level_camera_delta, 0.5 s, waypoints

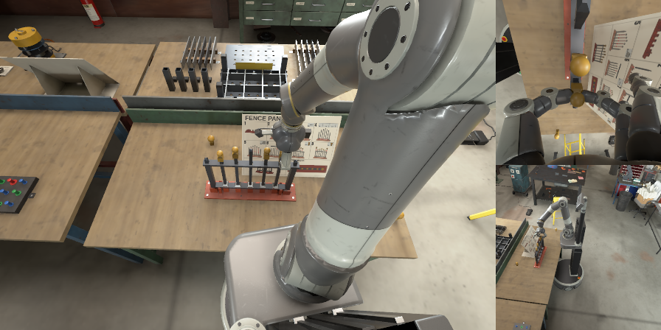R 123 659 449, 0 100 7, 4 -7 100, 12, tips 0 -21 158, 30 97 176, 0 14 161, -30 94 176. Base. Head -10 58. Camera 957, 0 85 53, 100 0 0

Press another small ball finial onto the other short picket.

R499516500500500501488t500515491i500500500m500476484r500500500 B500500500
